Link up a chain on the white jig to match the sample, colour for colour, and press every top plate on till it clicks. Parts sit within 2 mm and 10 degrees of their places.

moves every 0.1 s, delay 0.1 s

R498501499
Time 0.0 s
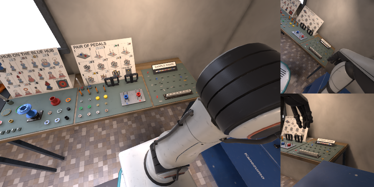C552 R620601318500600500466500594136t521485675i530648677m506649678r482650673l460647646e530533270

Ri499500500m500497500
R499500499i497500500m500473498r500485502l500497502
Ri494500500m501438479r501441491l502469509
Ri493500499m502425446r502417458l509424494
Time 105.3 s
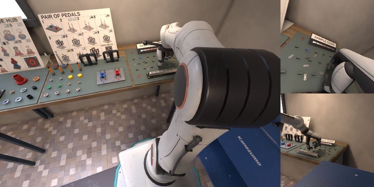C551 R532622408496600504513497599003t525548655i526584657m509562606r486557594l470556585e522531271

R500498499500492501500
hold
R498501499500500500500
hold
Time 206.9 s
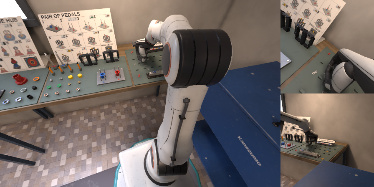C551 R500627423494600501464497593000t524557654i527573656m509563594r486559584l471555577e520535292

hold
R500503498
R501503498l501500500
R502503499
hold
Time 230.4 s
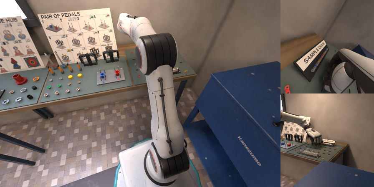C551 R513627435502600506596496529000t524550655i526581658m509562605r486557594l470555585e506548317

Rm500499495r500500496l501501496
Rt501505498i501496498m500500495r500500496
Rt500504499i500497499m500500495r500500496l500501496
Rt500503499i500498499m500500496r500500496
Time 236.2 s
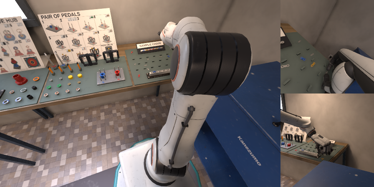C551 R565627408501600506591496542004t525548655i525586657m509561601r486557590l470554580e523533286

R499495500500498500500m500500503r500500503l501500502
R499490499500495500500r500501502l501500502
R500491499500490500500m499501502r500501502l501500502
R500496499500485500500l500501502
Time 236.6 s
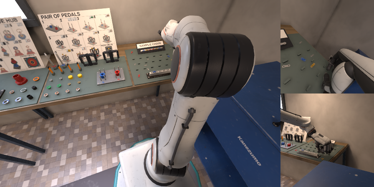C551 R565624409501600506587497549004t524548655i525586657m509561604r486557593l470554583e523533284

R500499499500482500500m500501502r500500501
R500498499501481500500l500501501
R500499499501481500500m500501501
R500498499501482501500
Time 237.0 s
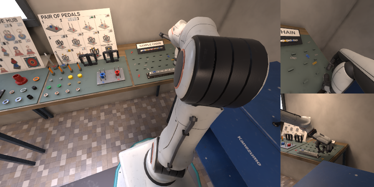C551 R566624409499600505570497571004t524548655i525586657m509561605r486557594l470556584e523532279

R500499499500482501500
R500499499501482500500
R500499500501482500500
R500498500501482501500
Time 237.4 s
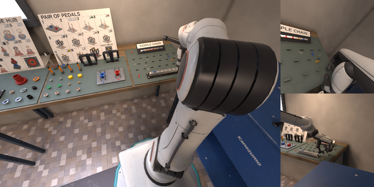C551 R566623409498600505548497588004t524548655i525586657m509562605r486557594l470556584e524532277

R500498500500482501500
R501499500500482500500
R500499500501482501500
R500499500501482501500
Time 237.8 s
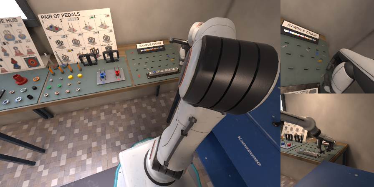C551 R567622409496600504522497597004t524548655i525586657m509562605r486557594l470556584e526532279

R500499501500482501500
R500500501500481501500
R501500501500481501500
R501499500501482501500
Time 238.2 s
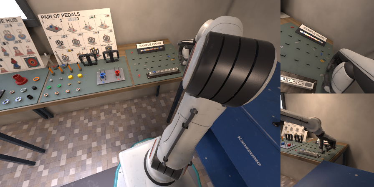C551 R568622409496600503494497600004t524548655i525586657m509562605r486557594l470556584e529533283

R500499500500482501500
R500499500500482501500
R501500500500483501500
R502500500500486501500
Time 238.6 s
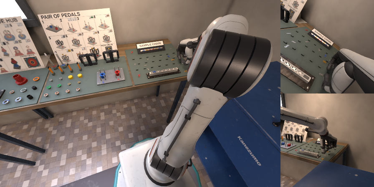C551 R568621410495600502468496595004t524548655i525586657m509562605r486557594l470556584e533535289

R501500500499491501500
hold
hold
hold
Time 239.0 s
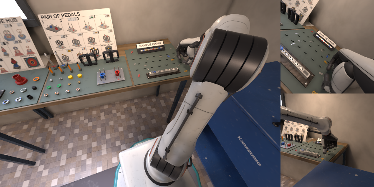C551 R569621410494600501460497592004t524548655i525586657m509562605r486557594l470556584e535536292

R496507499
R493513499
R493516499
R496516498
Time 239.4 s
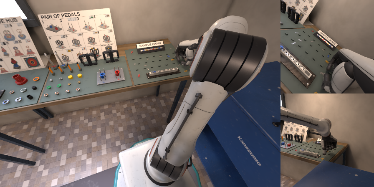C551 R567625410494600501461497592004t524548655i525586657m509562605r486557594l470556584e535536292

R498513499
R499509499
hold
Ri500499500
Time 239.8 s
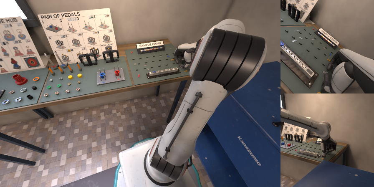C551 R567629410494600501461497592004t524549655i525586657m509562605r486557594l470556584e535536293

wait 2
R499499499t500504500i501495500
R499497499
Rt500504500i500494500
Rt500503500i500495500
R499500499t500503500i500494500
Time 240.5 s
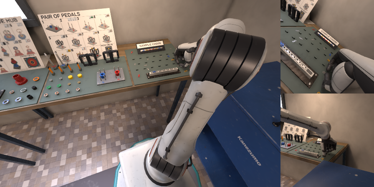C551 R567628410494600501461497592000t524553655i526580657m509562605r486557594l470556584e535536293

Rt500503500i501494500
Rt500504500
Rt500504500
Rt500501499i500497498r500500499
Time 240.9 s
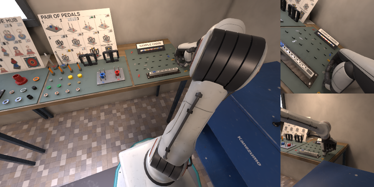C551 R567628410494600501461497592000t524556655i527576658m509562605r486557594l470556584e535536293

Rt501502498i501495497m500500496r500500496l501501497
Rl501501496
Rt501503498m500500495r500500496
Rt500504498l501499499
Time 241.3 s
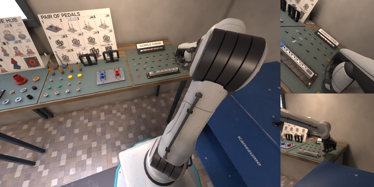C551 R567628410494600501461497592000t525556655i527574657m509562602r486557590l470557581e535536293

hold
hold
Rl501499499
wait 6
R499499499
R499497499
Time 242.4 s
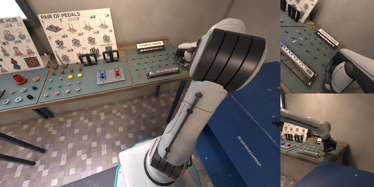C551 R567628410494600501461497592000t525556654i527574657m509562599r486557589l471555580e535536293

R499493499
R499490499
R498489499
R498490499
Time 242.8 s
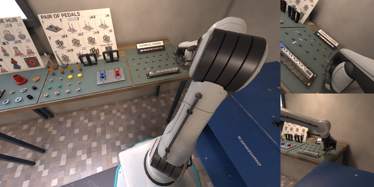C551 R567624410494600501461497592000t524556654i527574657m509562599r486557589l471555580e535536292

R499492499
R499494499
R499497499
hold
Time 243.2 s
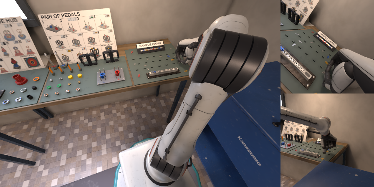C551 R567621410494600501461497592000t524556654i527574657m509562599r486557589l471555580e534535291

hold
hold
hold
R495493494500504500500
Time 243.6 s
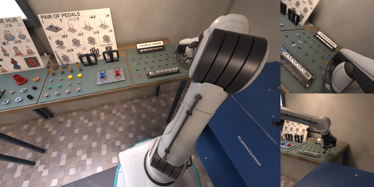C551 R567621410494600501461497592000t524556654i527574657m509562599r486557589l471555580e534535291

R491487488500507500500
R486487479501510500500
R484494474500512499500
R484498476500511499500
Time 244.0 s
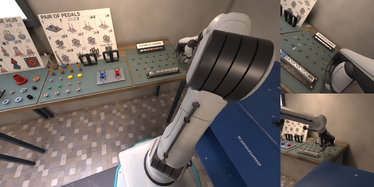C551 R563617403494600502472496596000t524556654i527574657m509562599r486557589l471555580e527532279

R487499481500508500500
R493500490
hold
hold
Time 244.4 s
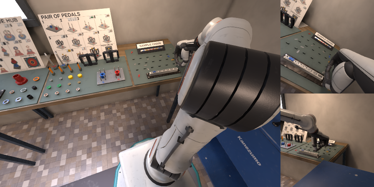C551 R559616397494600503482496598000t524556654i527574657m509562599r486557589l471555580e524531272

R499501499499500500500
hold
hold
R497505496501501496500
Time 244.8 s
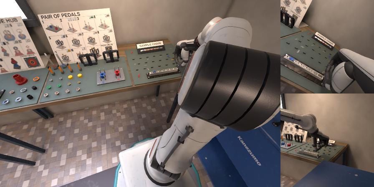C551 R559616397494600502482497598000t524556654i527574657m509562599r486557589l471555580e524531273

R495510493501502493500
R494511494501503493500
R495510496501502494500
R497508498501501496500
